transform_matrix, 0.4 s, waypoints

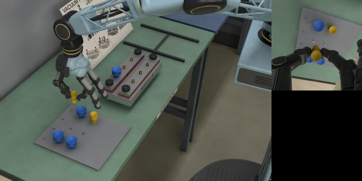R 696 385 147, -2 1 -100, -99 -12 2, 18, tips 0 -24 175, 30 103 173, 0 18 177, -30 95 176. Base. Camera 105 1472 1144, 25 -75 -62, -93 -35 5
matrix: 0.123 -0.992 -0.020 0.696 -0.992 -0.123 0.008 0.385 -0.011 0.019 -1.000 0.147; gripper: 0.018; thumb: 0.000 -0.024 0.175; index: 0.030 0.103 0.173; middle: 0.000 0.018 0.177; ring: -0.030 0.095 0.176
base: 0.000 0.000 0.000

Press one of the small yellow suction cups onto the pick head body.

matrix: 0.118 -0.993 -0.026 0.676 -0.993 -0.118 0.003 0.287 -0.006 0.026 -1.000 0.164; gripper: 0.003; thumb: 0.000 -0.018 0.173; index: 0.030 0.101 0.174; middle: 0.000 0.008 0.174
